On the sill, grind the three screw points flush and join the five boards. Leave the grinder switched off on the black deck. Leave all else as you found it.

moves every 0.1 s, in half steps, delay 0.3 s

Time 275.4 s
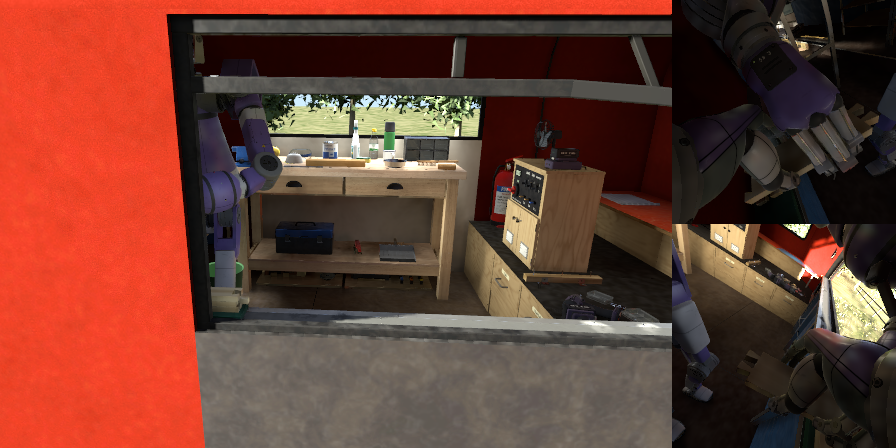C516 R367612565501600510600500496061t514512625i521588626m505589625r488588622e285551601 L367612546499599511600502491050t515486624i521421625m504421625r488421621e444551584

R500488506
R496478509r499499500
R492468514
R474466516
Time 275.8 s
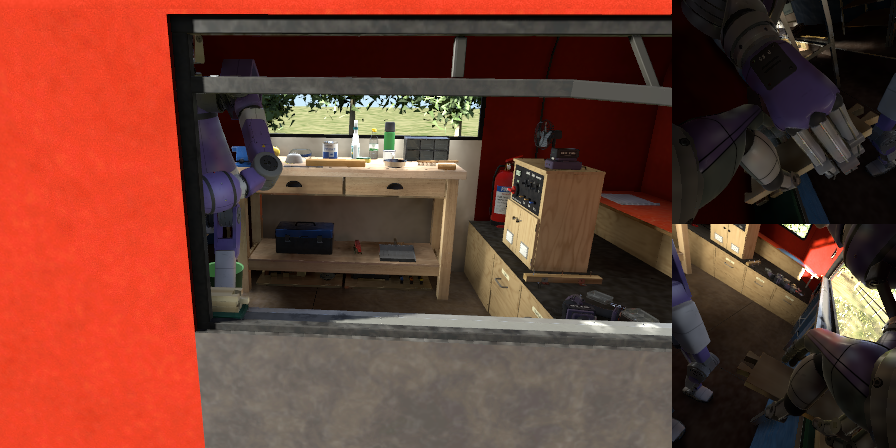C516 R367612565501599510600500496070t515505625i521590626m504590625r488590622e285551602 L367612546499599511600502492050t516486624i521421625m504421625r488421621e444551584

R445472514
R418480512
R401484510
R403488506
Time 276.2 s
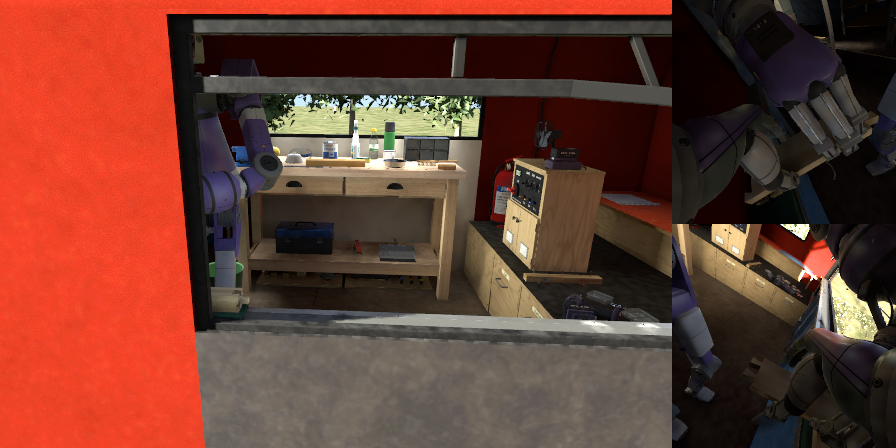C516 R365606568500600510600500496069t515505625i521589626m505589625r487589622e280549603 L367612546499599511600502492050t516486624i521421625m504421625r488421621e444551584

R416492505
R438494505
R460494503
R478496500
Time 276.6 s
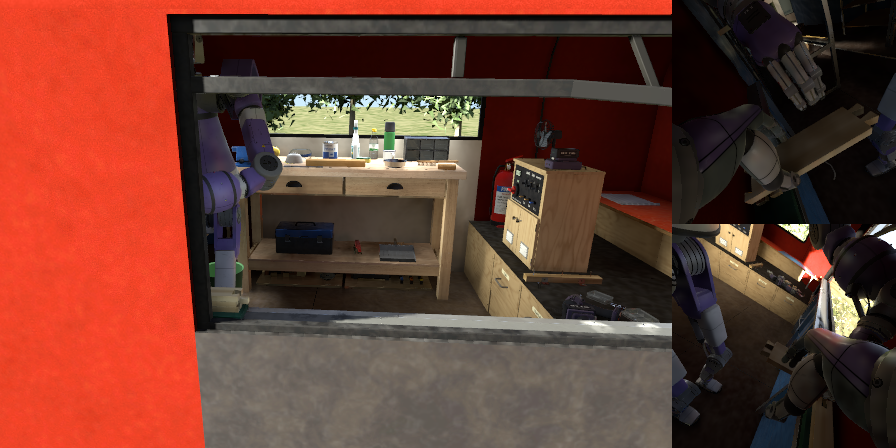C516 R345602570501600510600500496069t515505625i521589626m505589625r487589622e267540611 L367612546499599511600502492050t516486624i521421625m504421625r488421621e444551584

hold
R498502499
hold
R500500500
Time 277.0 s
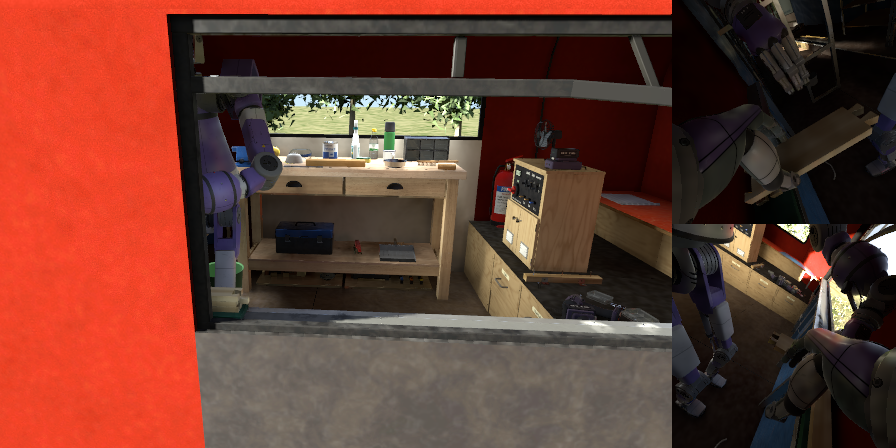C516 R335601570501600510600500496069t515505625i521589626m505589625r487589622e262535615 L367612546499599511600502492050t516486624i521421625m504421625r488421621e444551584

R495500496500508500500 L505500498500494500500t500468492r500505500
R486504488500520500500 L515500495500480500500
R472508478499536502500 L527500492500464500500
R460512466497552503500 L538500487500448500500
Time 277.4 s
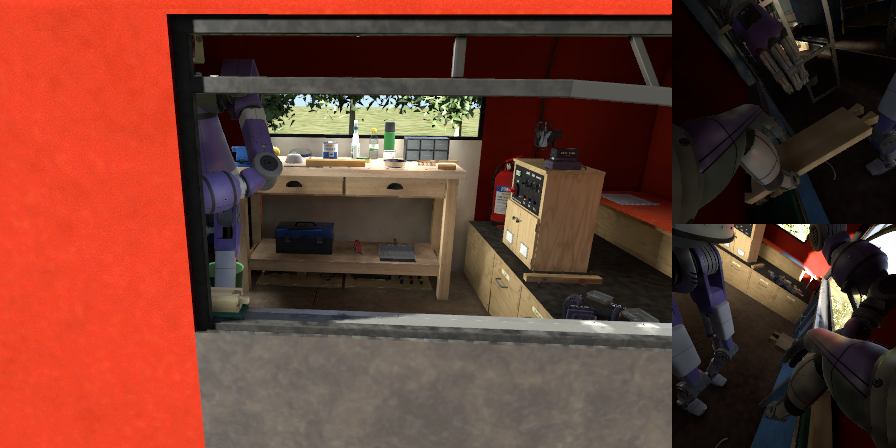C516 R335601570501599510600500495069t515505625i521589626m505589625r487589622e262535615 L367612546499599511600502492050t516486624i521421625m504421625r488421621e444551584

R454514460496562505500 L543502485500438500500
R450516458496568505500 L547502485500434500500
R450516458497568503500 L547500485500434500500
R450514458497568503500 L547502485501434498500
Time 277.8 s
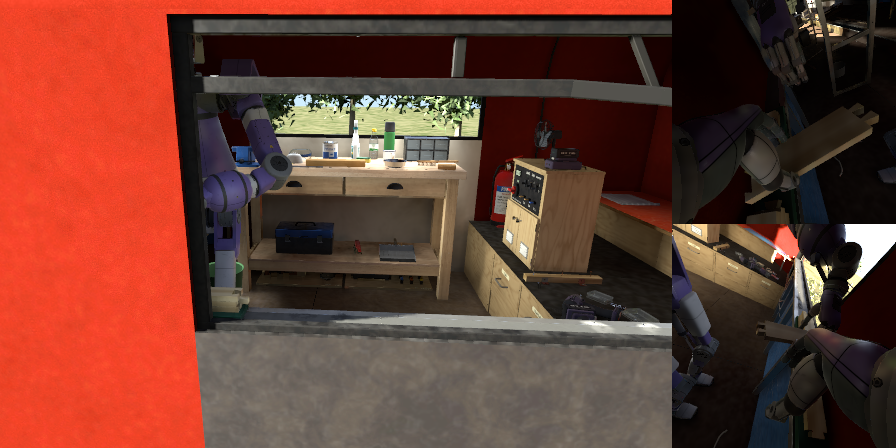C516 R328603564502600509594501465069t515505625i521589626m504589625r487589622e259533619 L373612544496599511597501522050t515486624i521421625m504421625r487422622e451552589

R450514458496566505500 L545502484501434498500
R453516457496566505500 L545502484500434500500
R453516457496566505500 L545502484500434500500
R450516458496566505500 L545502484501434498500
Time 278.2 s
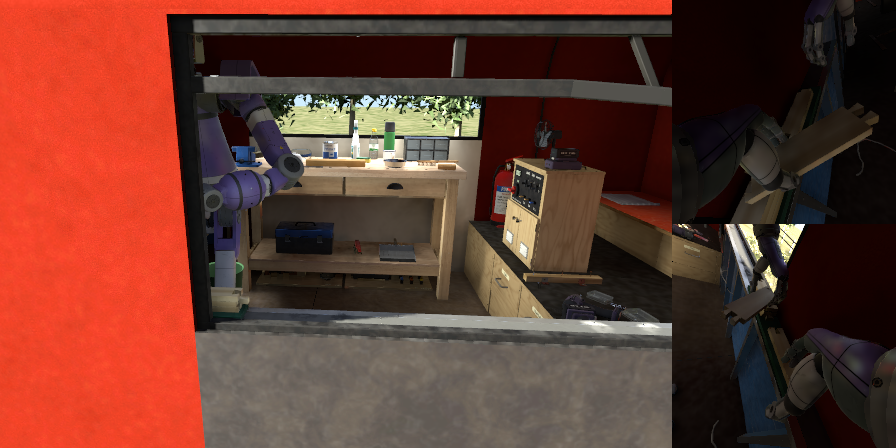C516 R318606555503600506566502424069t515505625i521589626m504589625r487589622e257532625 L383612540492599508575501566050t515486624i521421625m504421625r487422622e459554600

R454514460496564505500 L543502485501438498500
R460512465496556505500 L535502488501446498500
R470510473496542505500 L527502492501460498500
R479508483499528504500 L519502495501472498500
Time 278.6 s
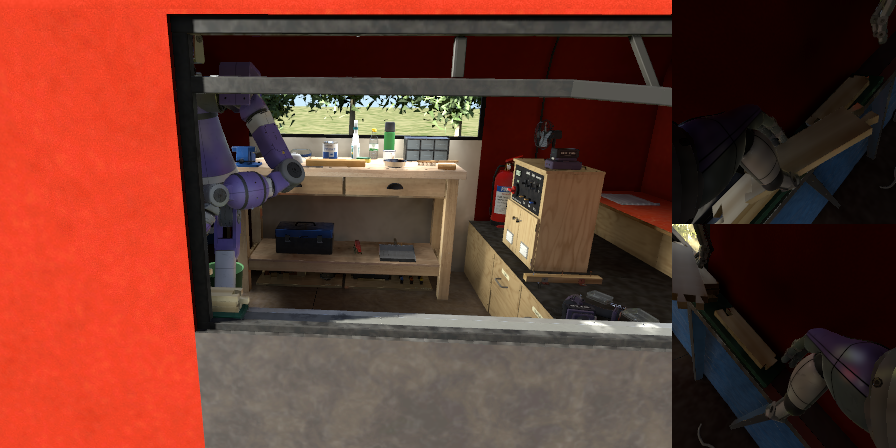C516 R307609546502600502523502403069t515505625i521589626m504589625r487589622e260538629 L393612536489599504535500594050t515486624i521421625m504421625r487422622e459559612

R489504491499516502500 L510502497500484500500
hold
hold
hold
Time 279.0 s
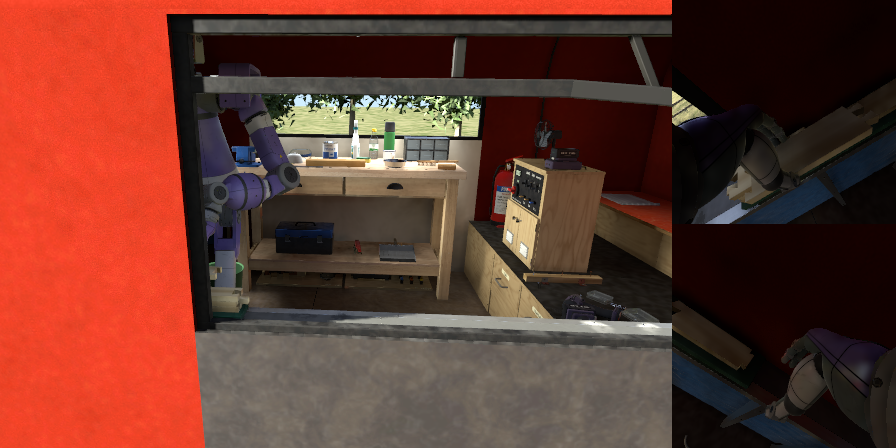C516 R301611541501600500495500400069t515505625i521589626m504589625r487589622e266546630 L399613535489599501509500600050t515486624i521421625m504421625r487422622e454563617

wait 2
B500501500
B500503500
B500506500
B500510500
B500514500
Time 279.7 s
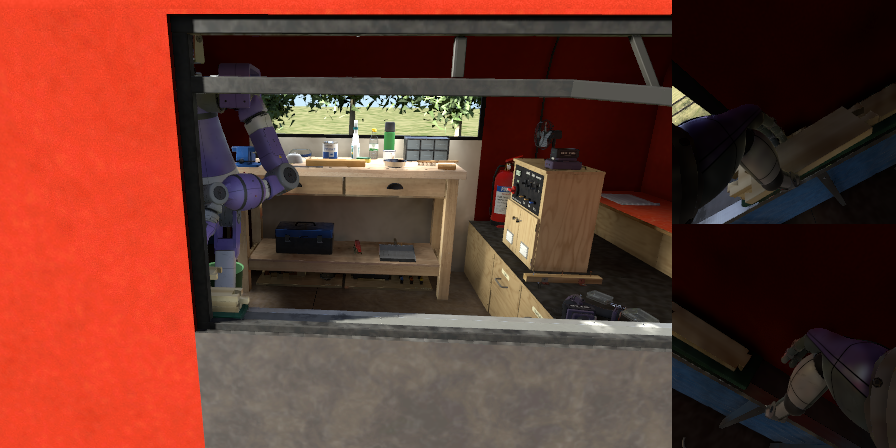C516 R301611540501600500494500400069t515505625i521589626m504589625r487589622e267547630 L399613535489599501507500600050t515486624i521421625m504421625r487422622e453564618

B500517500
B500520500
B500523499
B500526499
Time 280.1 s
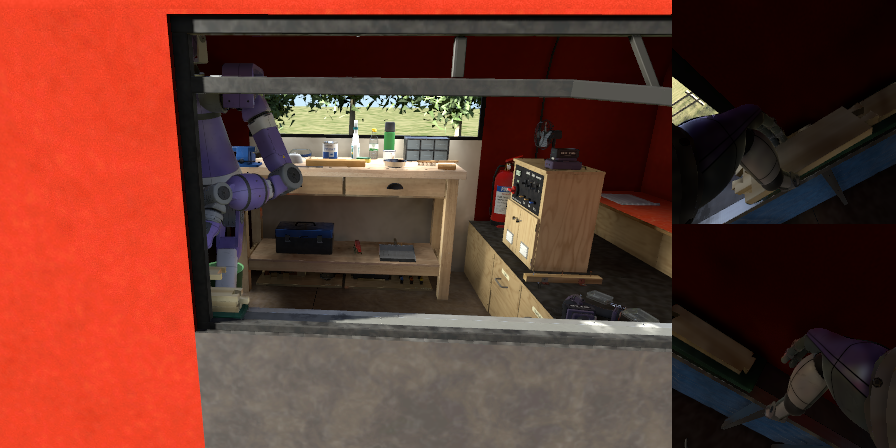C516 R305611540501600500494500400069t515505625i521589626m504589625r487589622e271547630 L403613534489599501507500600050t515486624i521421625m504421625r487422622e457564618

B500529500
B500532500
B500533499
B500534499
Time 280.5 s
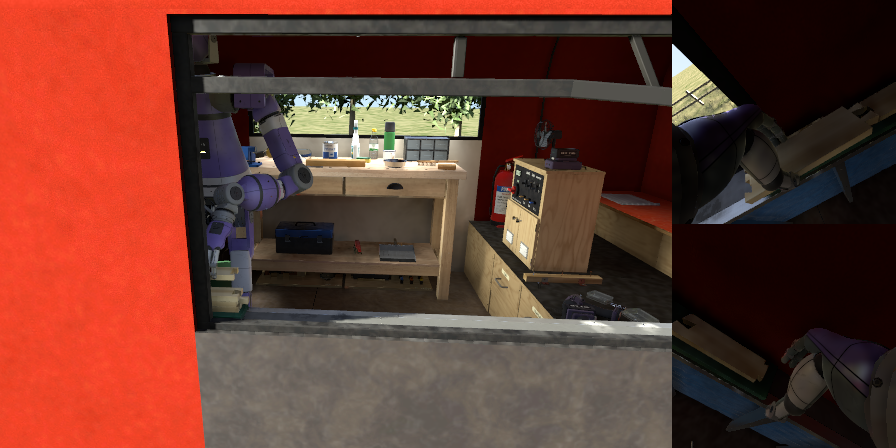C516 R315611540501600500493500400069t515505625i521589626m504589625r487589622e281547629 L412613534489599501508500600050t515486624i521421625m504421625r487422622e467564617

B500536500
B500538500
B500538499
B500539499
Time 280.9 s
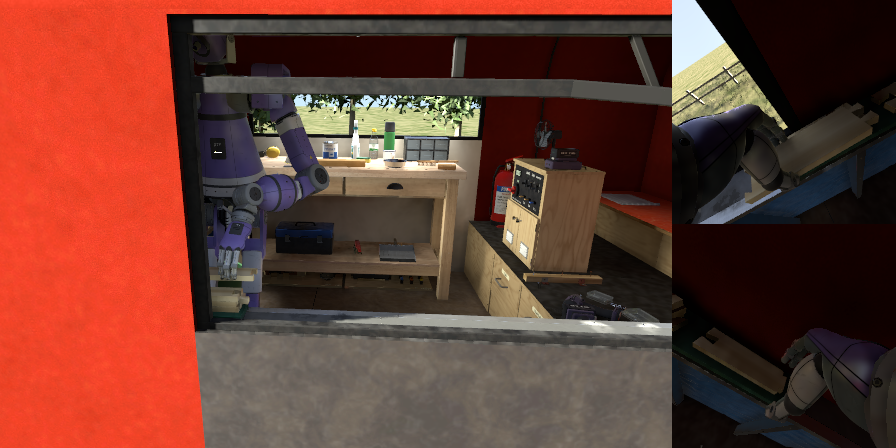C516 R329611539500600500493500400069t515505625i521589626m504589625r487589622e295547629 L426613533489599501508500600050t515486624i521421625m504421625r487422622e481564616

B500540500
B500540500
B500540499
B500538499
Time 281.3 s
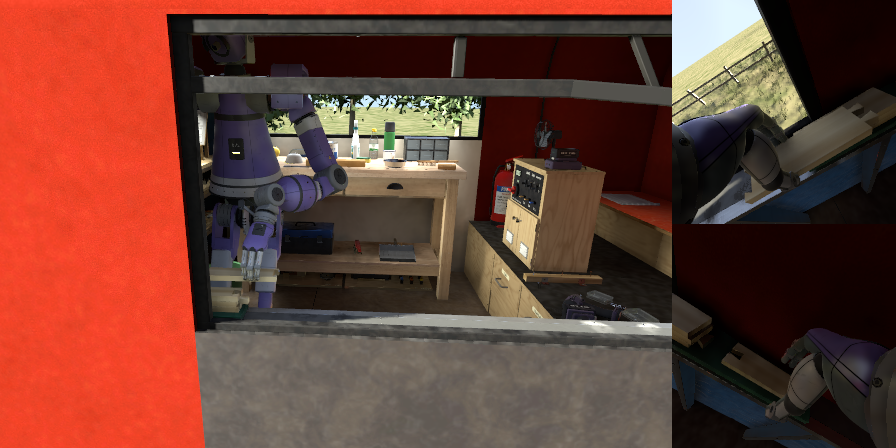C516 R345611538500600500493500400069t515505625i521589626m504589625r487589622e311547628 L442613532489599501508500600050t515486624i521421625m504421625r487422622e497564615

B500537500
B500535500
B500534499
Lt499468492r500505499 B500533499
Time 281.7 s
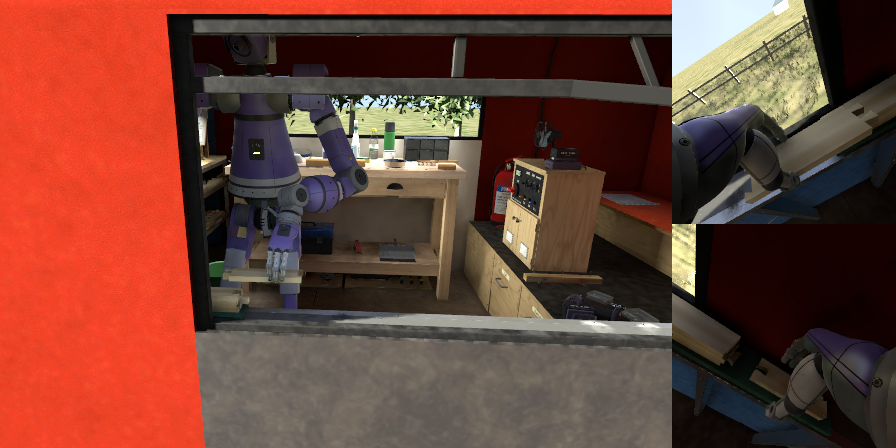C516 R362611537500600500493500400069t515505625i521589626m504589625r487589622e328547627 L460613531489599501508500600050t515486624i521421625m504421625r487422622e514564614

B499530500
B499528500
B500525500
B500523499
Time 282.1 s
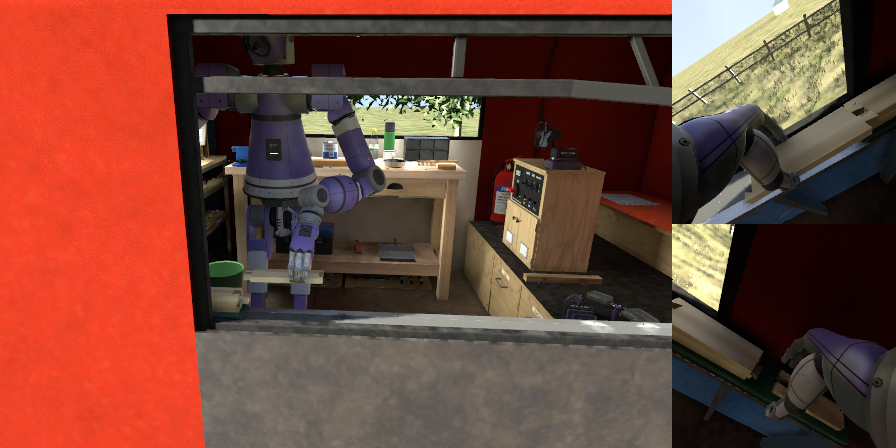C516 R377611536500600500493500400069t515505625i521589626m504589625r487589622e343547626 L474613530489599501508500600050t515486624i521421625m504421625r487422622e529564613

B500520499
B500517500
B500513500
B500509500
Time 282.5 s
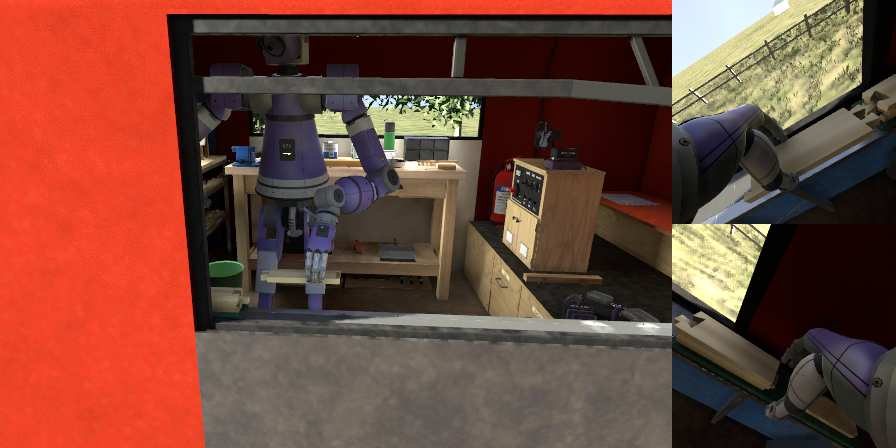C516 R388611536500600500493500400069t515505625i521589626m504589625r487589622e354547626 L485613529489599501508500600050t514486624i520421625m504421625r487421622e540564612

B500506500
hold
Lt502468493i500518497
hold
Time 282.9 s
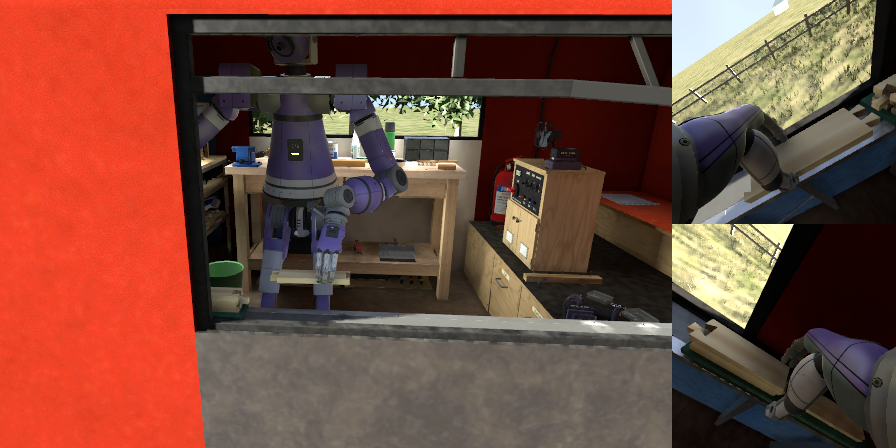C516 R394611536500600500493500400069t515505625i521589626m504589625r487589622e360547626 L491613529489599501508500600050t514486624i520421625m504421625r487421622e546564612

hold
hold
hold
L527504496
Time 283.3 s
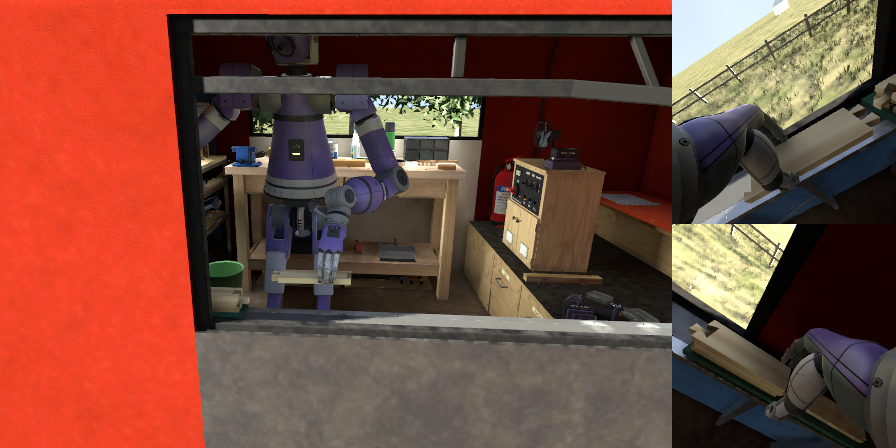C516 R394611536500600500493500400069t515505625i521589626m504589625r487589622e361547625 L492613529489599501508500600050t514486624i521421625m504421625r487421622e547564612

L558510491
L592516485
L618520481497500501500
L629522479
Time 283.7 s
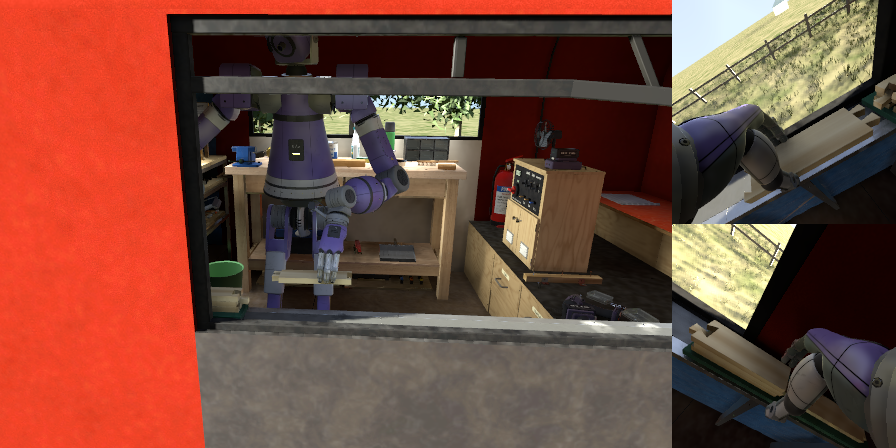C516 R394611536501600500493500400069t515505625i521589626m504589625r487589622e361547625 L494613529489599501508500600050t514487624i521421625m504421625r487422622e548563612

L632522478
L630520477
L629520479498500499500
L627522480497500501500
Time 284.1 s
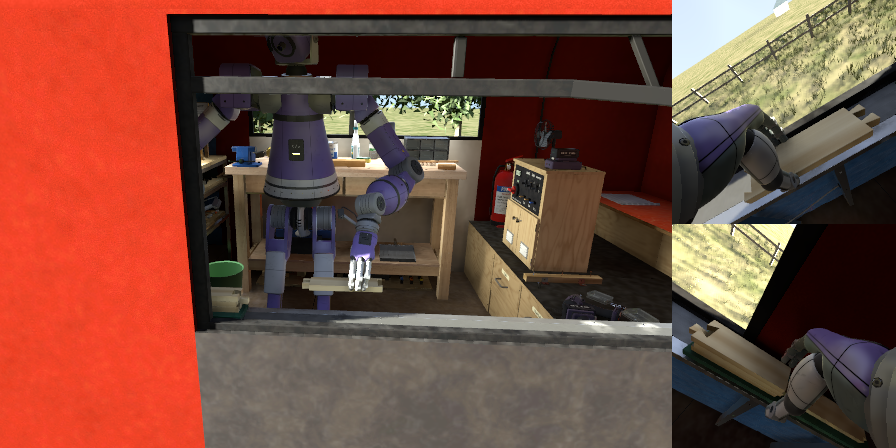C516 R394611536501600500493500400069t515505625i521589626m504589625r487589622e361547625 L517617525489599500509501600050t514487624i521422625m504422625r487422622e561555614

L627522480497500501500
L623518478
L618518481498498499500t502467492
L597530483498498499500
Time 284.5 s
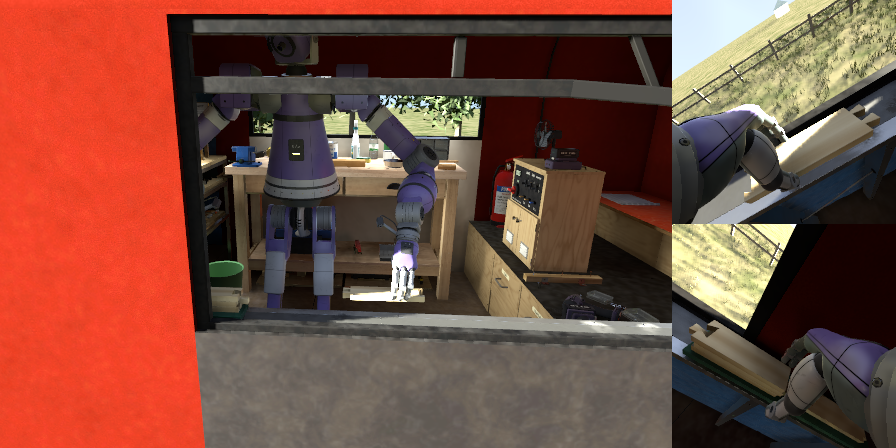C516 R394611536500600500493500400069t515505625i521589626m504589625r487589622e361547625 L544622520488599499509502600050t514487624i521422625m504422625r487422622e571545611

L574546487
L537542493
L511520500
hold
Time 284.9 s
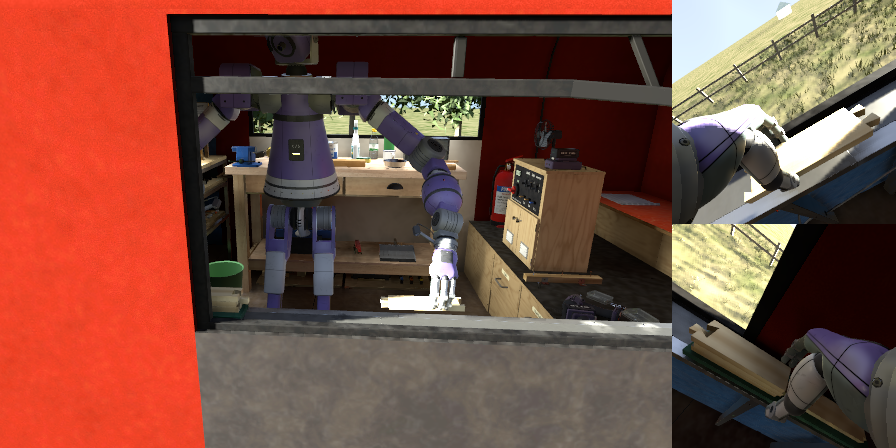C516 R394611536500600500493500400069t515505625i521589626m504589625r487589622e361547625 L569627516489599497508503600050t514487624i521422625m504422625r487422622e573541603

hold
hold
L498500499
hold
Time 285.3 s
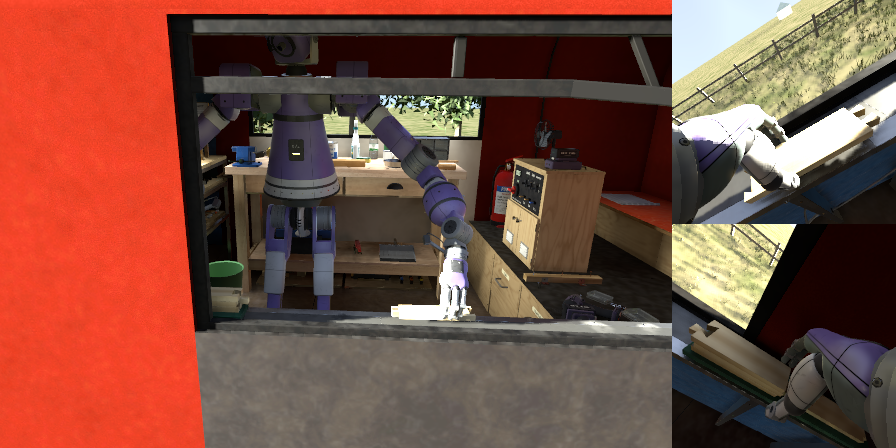C516 R394611536500600500493500400069t515505625i521589626m504589625r487589622e361547625 L574632516489599497508504600050t514487624i521421625m504422625r487422622e567545600

L496498499
hold
hold
L500504500
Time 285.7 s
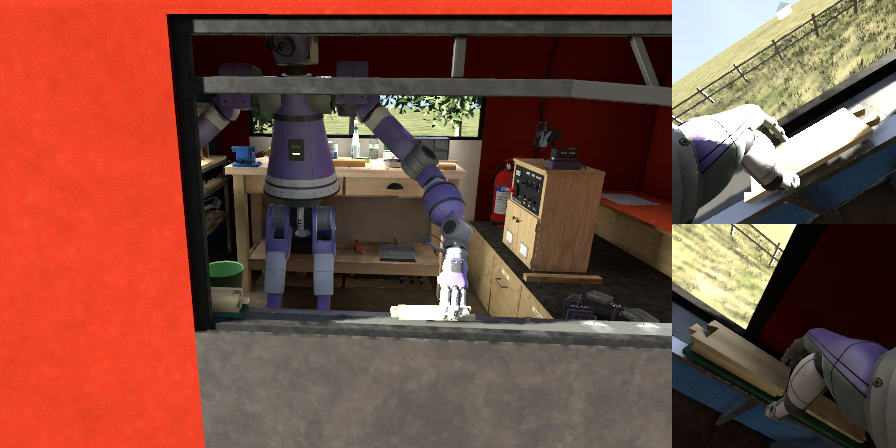C516 R394611536500600500493500400069t515505625i521589626m504589625r487589622e361547625 L574632516489599497508504600050t514487624i521421625m504422625r487422622e567545600

L500508500499500502500
L501512498
L503514499499502502500
L502514501
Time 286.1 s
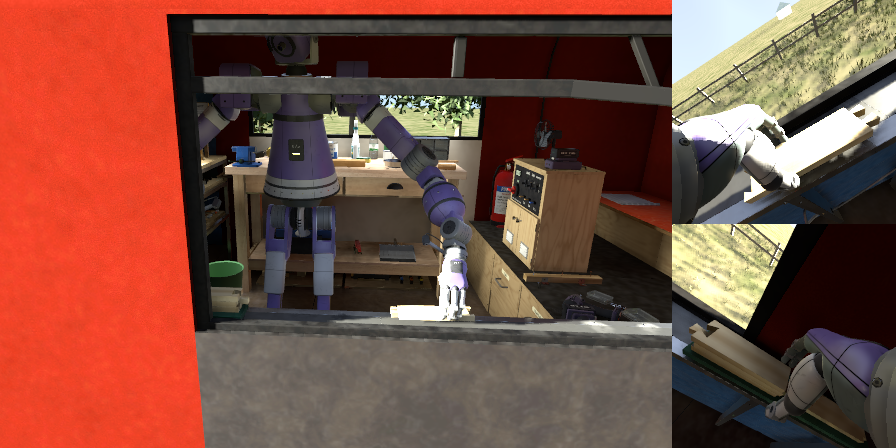C516 R394611536500600500493500400069t515505625i521589626m504589625r487589622e361547625 L574633515489599497508504600050t514487624i521421625m504422625r487422622e567545600

L501514503t503467492
L500508500
L500506500
hold
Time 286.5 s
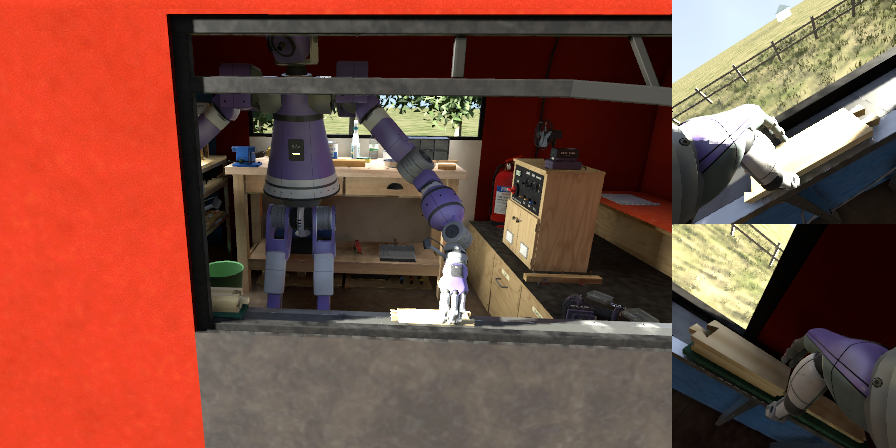C516 R394611536500600500493500400069t515505625i521589626m504589625r487589622e361547625 L574636515487599497509504600050t514487624i521421625m504422625r487422622e564547597

hold
L500500500
hold
hold
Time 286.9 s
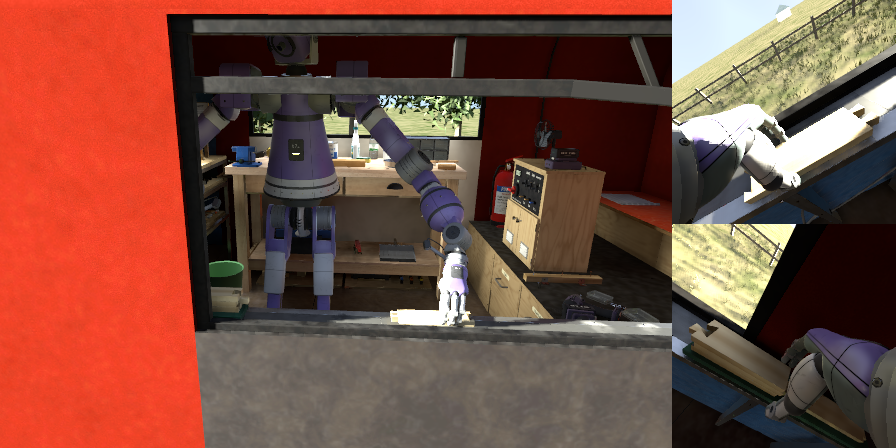C516 R394611536500600500493500400069t515505625i521589626m504589625r487589622e361547625 L574636515488599497509504600050t515487624i521421625m504422625r487422622e562548596

hold
Rt500497500i500503500m500503500r500503500 Lt501472494i500515497m500509498r501504499
Rt500492500i500508500m500508500r500508500 Lt500488498i500507499m500504499r500502500
Rt500492500 Lt500501500i500499500m500499500r500499500
L500502500t500501500
Lt500501500i500498500m500498500r500498500
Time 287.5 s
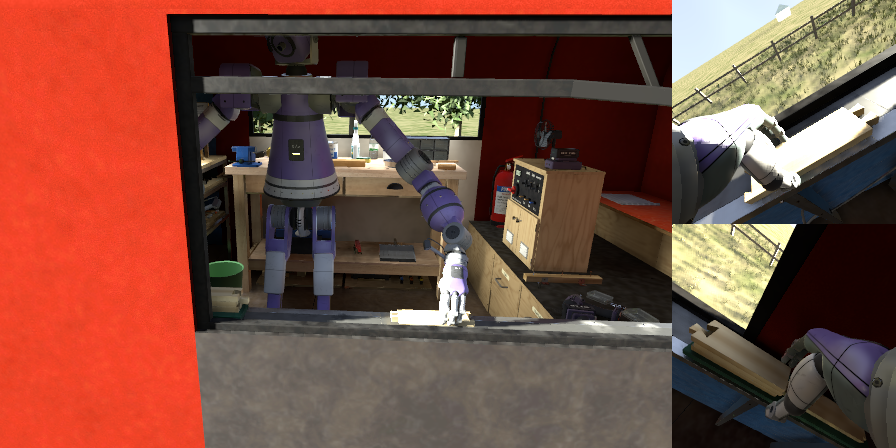C516 R394611536500600500493500400070t515504625i521589626m504589625r487590622e361547625 L574636515488599497509504600050t515487624i521421625m504422625r487422621e563548596

Lt500501500i500498500m500498500r500497500
Lt500504500i500496500m500495500r500495500
Lt500508500i500491500m500491500r500491500
Lt500506500i500494500m500494500r500493500
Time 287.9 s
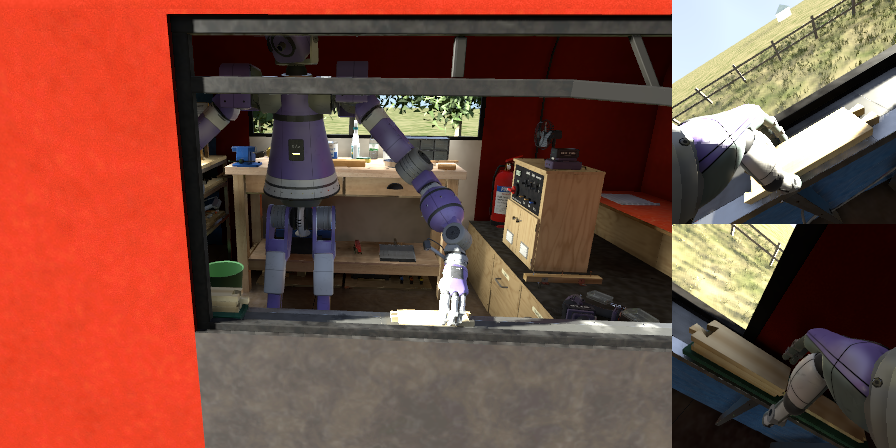C516 R394611536500600500493500400085t515496625i521596626m504597625r487597622e361547625 L574637515488599497509504600054t515489624i521419625m504420625r487421622e562548596

Lt500503500
L500498500t500499500
R503500499 L500474500t500499500
R505502498 L497446501
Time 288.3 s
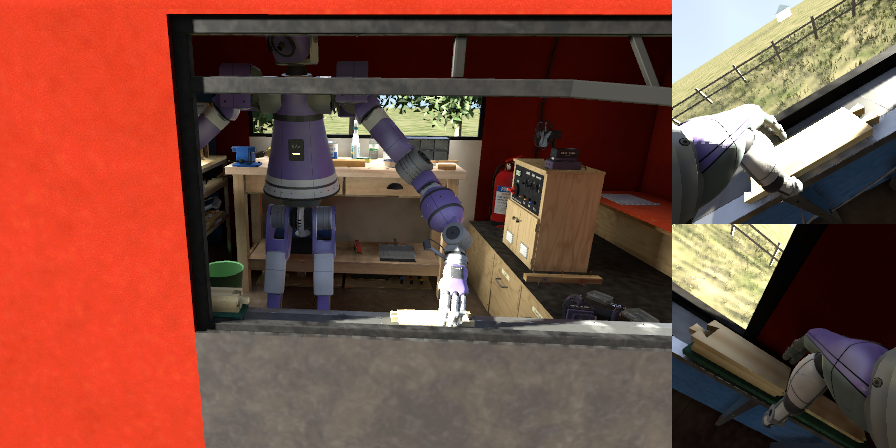C516 R394611536500600500493500400085t515496625i521597626m504597625r487597622e361547625 L574637515488599497509504600068t515495624i521412626m504412625r487412622e562548596

R510502497501500498500 L472438506501500498500
R512504496499498497500 L438450516501500496500e554454537
R516506492500498496500 L416456522503498497500e536470538
R522506489500498496500 L402462523503498497500e515496538
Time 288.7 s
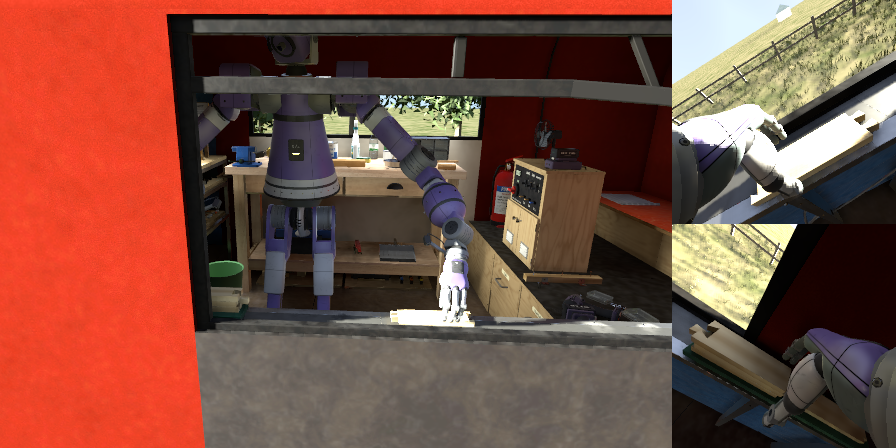C516 R395611535501600500493500400085t515496625i521597626m504597625r487597622e361547625 L574631515488599497509504600068t515495624i521412625m504412625r487411622e568545600

R523506490500500496500 L400470522502498494500
R529508488500498494500 L391470525501498492500
R535510484499498493500 L386466525501498492500
R537512483499498493500 L389466524501496492500
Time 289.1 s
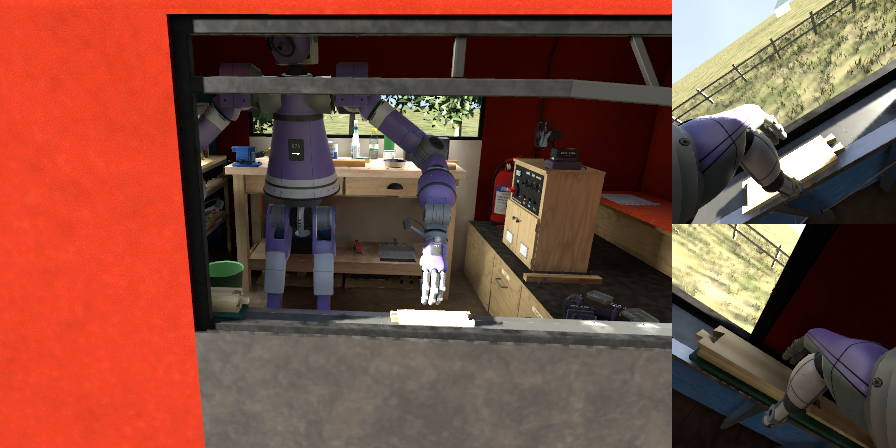C516 R398612534503600500494500400085t515496625i521597626m504597625r487597622e363549624 L558621519491600499509502600068t515495624i521412625m504412625r487411622e576539609

R536512484500498494500 L406470520500498494500
R523516490500498496500 L434480514501500496500
R512522496 L458488509
R504516500 L479496504501500498500
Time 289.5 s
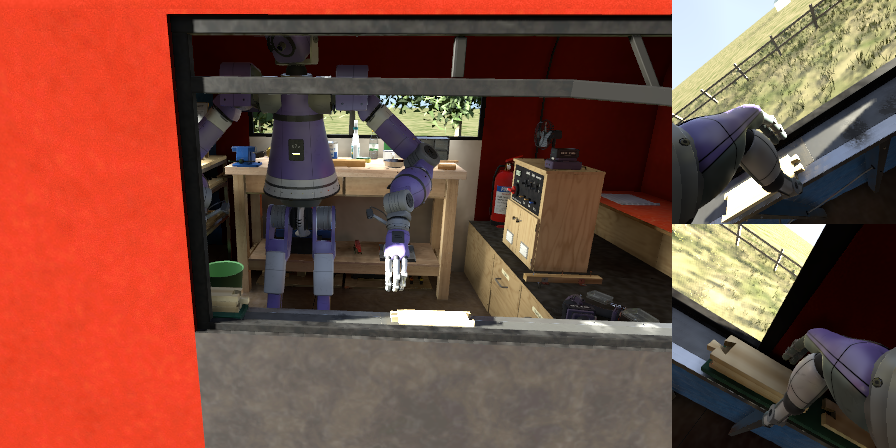C516 R406614531508600499495500400085t515496625i521597626m504597625r487597622e367552621 L535614525498600499506501600068t515495624i521412625m504412625r487411622e571547614

R502506501
hold
hold
hold
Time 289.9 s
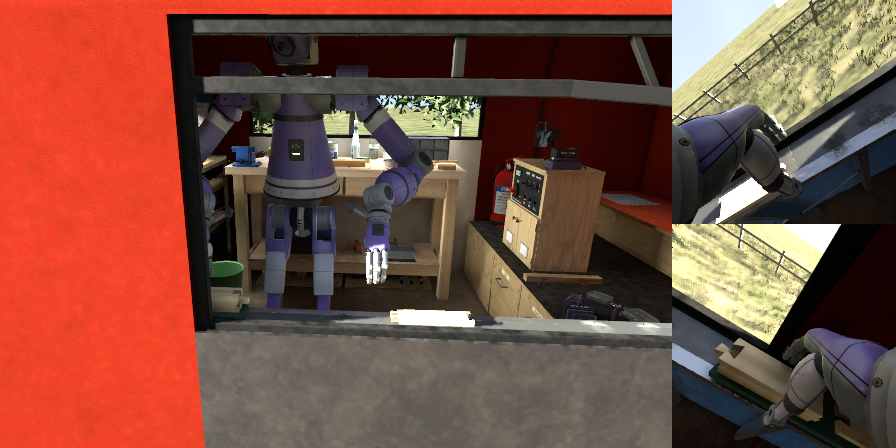C516 R409618529510599499496500400085t515496625i521597626m504597625r487597622e370554619 L525611527500600500506500600068t515495624i521412625m504412625r487411622e567551614

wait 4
L502500501
hold
hold
hold
R499504497494500500500
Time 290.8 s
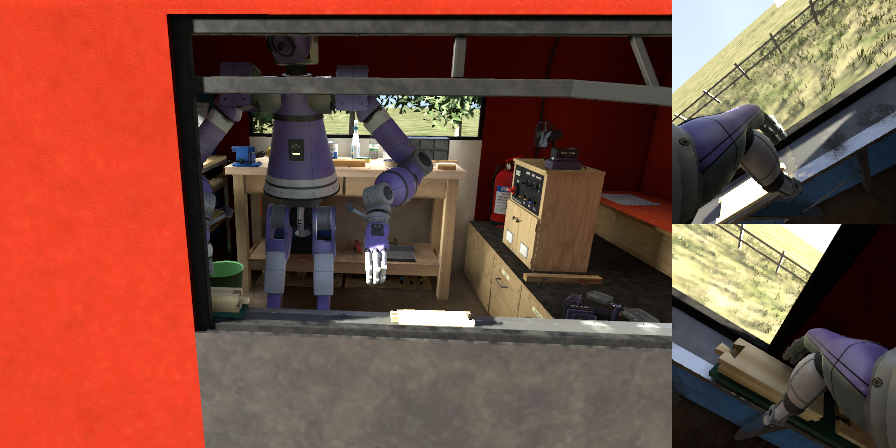C516 R409618529510599499496500400085t515496625i521597626m504597625r487597622e370554620 L525611527500600500506500600068t515495624i521412625m504412625r487411622e567551614

R498510495487500499500
R497516492478500500500
R498522488473500502500
R499530493478500502500
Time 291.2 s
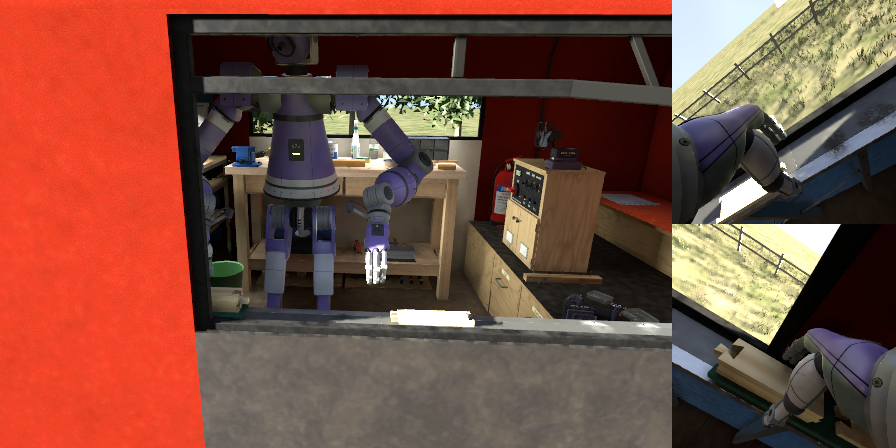C516 R409618529510599496496497400085t515496625i521597626m504597625r487597622e370555620 L525611527500600500506500600068t515495624i521412625m504412625r487411622e567551614

R499532497487500501500
R500528500
R501520498
R500512500
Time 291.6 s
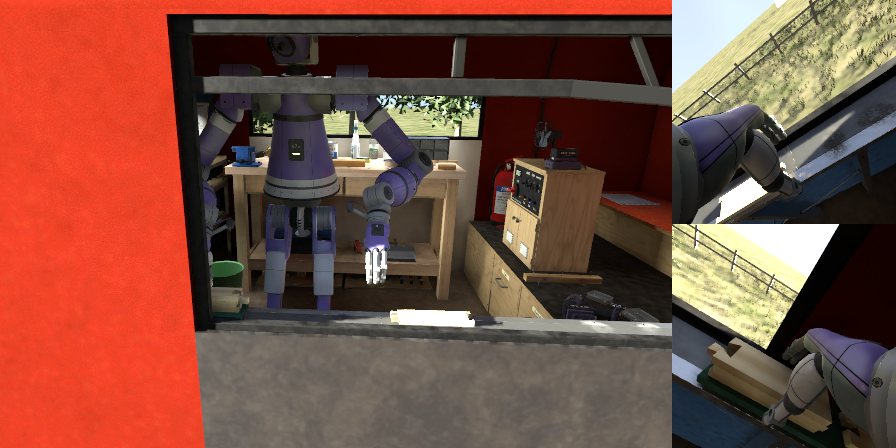C516 R408623527510598481496481402085t515496625i521597626m504597625r487597622e375558625 L525611527500600500506500600068t515495624i521412625m504412625r487411622e567551614

R500504500
hold
hold
R500494500511500500500t500504500i500497500m500495500r500496500
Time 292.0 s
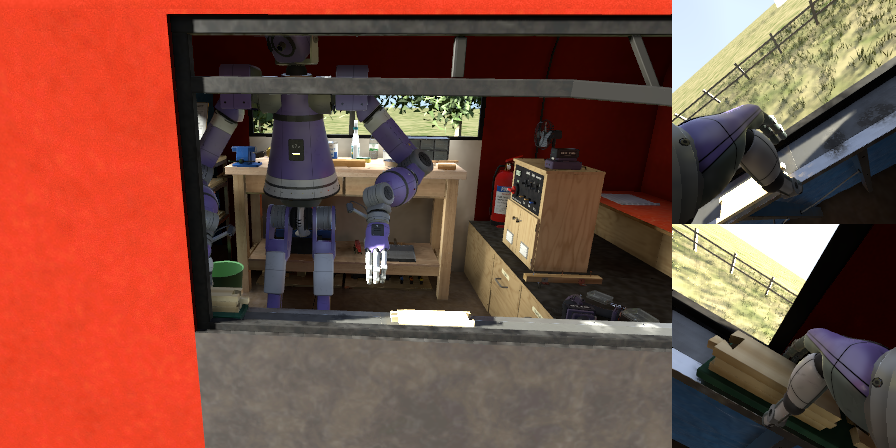C516 R409627527510597480496480402085t515496625i521597626m504597625r487597622e377560626 L525611527500600500506500600068t515495624i521412625m504412625r487411622e567551614

R500490500522500498500
R500486500529500499500t500504500i500497500m500495500r500496500
R499488502529500499500t500504500i500497500m500495500r500496500
R500492500518500499500t500504500m500495500r500496500
Rt500504500i500497500m500495500r500495500
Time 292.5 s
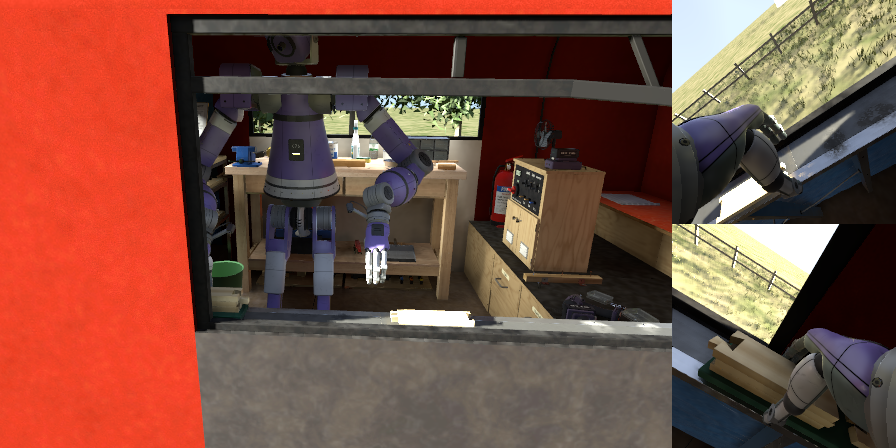C516 R409626527510599487496487401079t515499625i521594626m504593625r487594622e375558623 L525611527500600500506500600068t515495624i521412625m504412625r487411622e567551614

R500500500t500504500i500497500m500495500r500495500
Rt500504500m499500500r500495500
R499500497t500504500i500497500r500495500
Rt500504500i500497500m500502500r500495500
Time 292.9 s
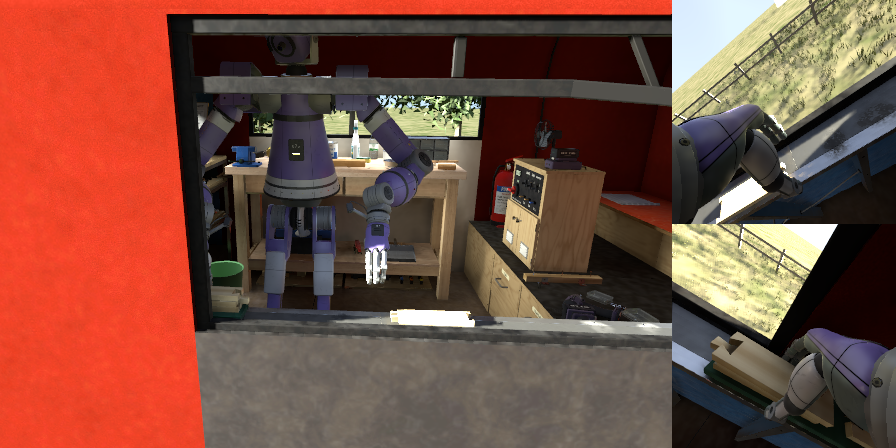C516 R409624527511599500496501400071t515504625i521591626m504588625r487589622e373556617 L525611527500600500506500600068t515495624i521412625m504412625r487411622e567551614

R501500498t500504500r500495500
R501500498t500504500i500497500r500495500
Rt500504500i500497500r500495500
R501500498t500504500i500497500r500495500
